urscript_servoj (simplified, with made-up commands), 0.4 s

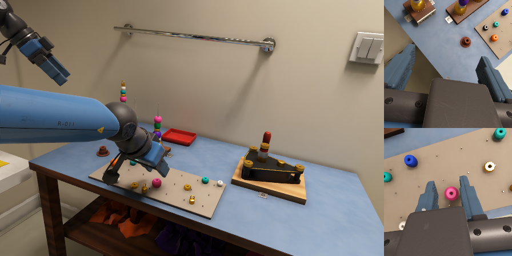R joints 12 -22 96 11 -35 -16, 414 -265 64, 64 -3 -76, -5 -100 0, 35. L joints 1 -11 119 28 -80 -43, 464 120 239, 45 -45 -77, -70 -71 0, 94. Torso joints 823. Camera -67 -547 399, 86 35 -36, 41 -91 10
right: servoj([0.2168, -0.3807, 1.6750, 0.1845, -0.6077, -0.2796])
right: rq_move(160)
left: servoj([0.0184, -0.1833, 2.0805, 0.4861, -1.3943, -0.7581])
left: rq_move(0)
set_torso([0.823])

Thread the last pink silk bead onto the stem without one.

right: servoj([0.2199, -0.3505, 1.5684, 0.2106, -0.5334, -0.3123])
